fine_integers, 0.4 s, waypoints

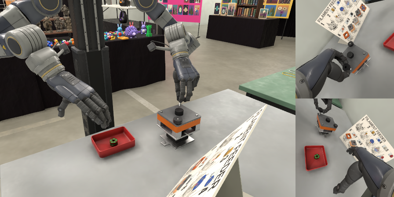R 439 -219 168, 0 0 -100, 73 68 0, 96, tips 16 -24 117, 21 117 118, 4 118 119, -12 118 115, -28 115 95. L 440 135 143, 0 0 -100, -96 29 0, 21, tips 16 -28 124, 24 -64 125, 6 -64 125, -10 -42 56, -22 -41 51. Base. Camera 955 -346 472, -75 49 -44, 55 84 0
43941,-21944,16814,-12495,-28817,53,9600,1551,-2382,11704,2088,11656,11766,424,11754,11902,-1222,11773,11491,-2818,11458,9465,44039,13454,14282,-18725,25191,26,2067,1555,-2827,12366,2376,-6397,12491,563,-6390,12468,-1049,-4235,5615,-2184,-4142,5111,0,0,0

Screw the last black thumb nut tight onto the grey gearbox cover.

43933,-21946,16851,-12387,-28823,-4,9600,1552,-2445,11646,2083,11736,11684,431,11741,11925,-1215,11752,11522,-2809,11476,9470,44014,13443,13254,-18729,25190,32,570,1761,-5088,11575,2184,-5268,12141,553,-5251,12014,-1023,-4240,5593,-2110,-4062,5174,-9,11,0
